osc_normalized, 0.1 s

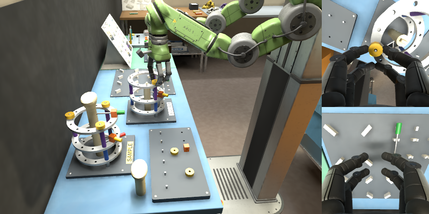R 469 -333 74, 0 0 -100, -3 100 0, 24, tips 18 -20 147, 18 20 147, -18 20 146, -18 -20 146. L 469 49 171, 0 -1 -100, 41 -91 1, 23, tips 19 20 147, 18 -20 147, -18 -7 143, -18 6 142. Base. Camera 524 857 564, -6 -84 -54, -100 8 0

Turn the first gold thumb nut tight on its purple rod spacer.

[0.000, 0.000, 0.000, 0.000, 0.000, 0.000, 0.61, 0.000, 0.000, 0.000, 0.000, 0.000, 0.000, 0.000, 0.000, 0.000, 0.000, 0.000, 0.000, 0.013, -0.010, 0.002, -0.005, 0.003, 0.259, 0.59, -0.003, 0.015, 0.003, 0.000, -0.016, 0.003, 0.000, 0.000, 0.000, 0.000, 0.014, 0.004, 0.000, 0.000, 0.000]
